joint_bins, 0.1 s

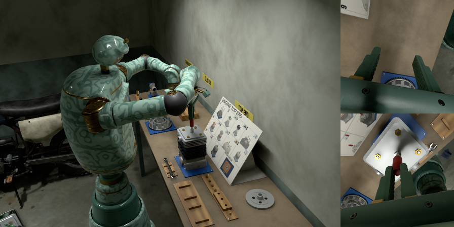R joints 107 11 -92 93 -115 108 66, 439 11 285, 1 1 -100, -33 -94 -1, 11. L joints 84 71 -81 131 -121 95 136, 370 251 207, 7 -20 -98, -97 -26 -1, 56. Torso joints 352. Base. Camera 380 -1330 976, -3 89 -45, 100 0 -6

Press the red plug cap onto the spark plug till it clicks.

127 128 127 128 127 127 129 0 128 128 128 128 128 128 128 129 128 128 128 128
